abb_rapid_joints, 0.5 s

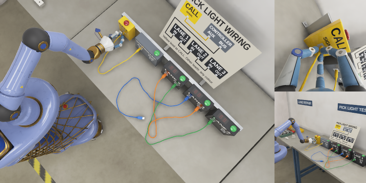R joints -13 61 -14 107 2 -58 72, 719 8 54, 95 0 -31, 16 -86 48, 7, tips 0 -13 144, 7 4 142, -11 6 143. Torso joints 590. Base. Camera 426 -451 1143, 11 13 -98, 72 -69 -1
MoveAbsJ [-12.6,60.8,-13.8,106.8,1.6,-58.0,72.1], vmax, fine, tool0;
g_MoveTo 6.7;
Set_thumb [0.0,-13.1,144.0];
Set_index [7.3,4.4,141.5];
Set_middle [-10.6,6.3,143.3];
Set_torso [590.2];
Set_base [0.0,0.0,0.0];

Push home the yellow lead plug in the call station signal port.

MoveAbsJ [-12.6,59.9,-13.8,108.7,1.4,-58.8,72.1], vmax, fine, tool0;
g_MoveTo 14.5;
Set_thumb [0.0,-16.9,144.5];
Set_index [10.2,5.7,141.9];
Set_middle [-13.4,8.0,143.9];
Set_base [-0.1,0.0,0.0];
